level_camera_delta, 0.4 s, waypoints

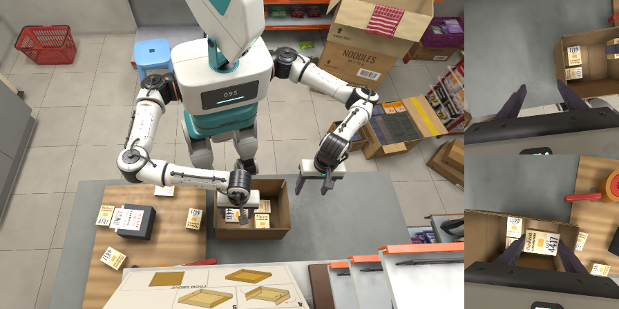R 27 947 253, -1 100 -7, -100 0 1, 79. L 285 893 323, 0 99 -14, -100 0 0, 80. Base. Camera 1124, 1 89 46, 100 -1 0

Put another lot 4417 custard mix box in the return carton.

R500601500500500499498 L500500500 B500500500
